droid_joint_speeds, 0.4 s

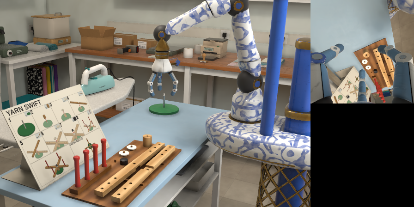R joints -52 10 -26 110 4 62 -102, 399 184 1014, -1 -1 -100, -59 81 -1, 87, tips 0 -56 147, 43 24 147, -43 24 147. Torso joints 504. Base. Camera -321 1633 1465, 44 -85 -30, -89 -46 2

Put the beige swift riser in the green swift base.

[-0.05, 0.56, 0.19, -0.16, 0.23, -0.38, -0.51, 0.55, 0.000, 0.027, 0.000, -0.015, -0.010, 0.000, 0.015, -0.009, 0.000, 0.000, 0.000, 0.000, 0.000]
